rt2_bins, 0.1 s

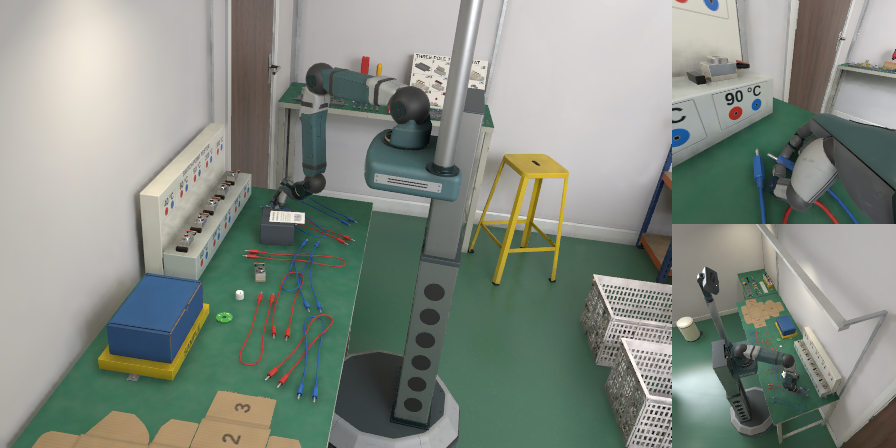R 521 -219 797, 54 23 -81, 38 -92 0, 3, tips 19 32 107, 19 55 108, 7 45 63. Base. Camera -49 1718 1824, 15 -87 -47, -97 -21 8

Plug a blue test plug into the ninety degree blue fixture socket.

0 128 128 128 128 128 128 225 127 126 128 127 133 128 128 127 130 128 128 128
